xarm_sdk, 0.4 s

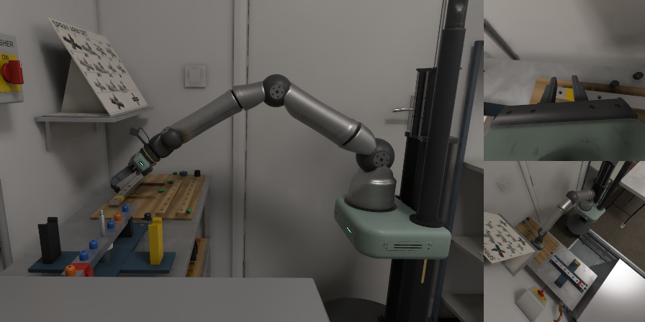R 868 20 93, 79 17 -59, 20 -98 -1, 28. Base. Camera 478 1070 403, -1 -97 -23, -100 1 1
arm.set_servo_cartesian([868.1, 19.6, 93.4, -178.9, -53.8, 10.7])
arm.set_gripper_position(219)
base.move(0.0, 0.0, 0.0)

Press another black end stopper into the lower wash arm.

arm.set_servo_cartesian([899.9, -75.9, 70.6, -179.7, -54.0, 2.2])
base.move(0.0, 0.2, 0.0)
